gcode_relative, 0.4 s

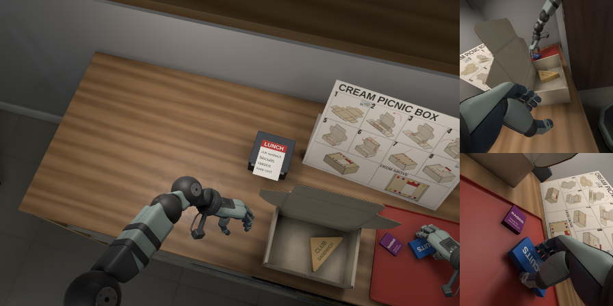R 632 -363 888, 9 -10 -99, 75 66 0, 48, tips 14 14 104, 17 78 107, 3 71 105, -10 71 102. L 521 172 998, -37 -21 -91, -50 87 0, 37, tips 13 -15 104, 18 -64 105, 3 -64 105, -10 -64 102. Base. Camera 353 148 1952, 36 9 -93, 25 -97 0

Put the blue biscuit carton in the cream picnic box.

T1 G91 G1 X-17.8 Y17.9 Z71.4 A0.1 B0.0 C4.7 S33.3
T1 M100 (thumb) -1.0 0.8 0.1
T1 M100 (index) -0.1 -1.3 0.0
T1 M100 (ring) 0.0 -1.6 0.1
T2 G91 G1 X-0.3 Y0.0 Z0.2 A0.0 B0.0 C0.0 S36.8
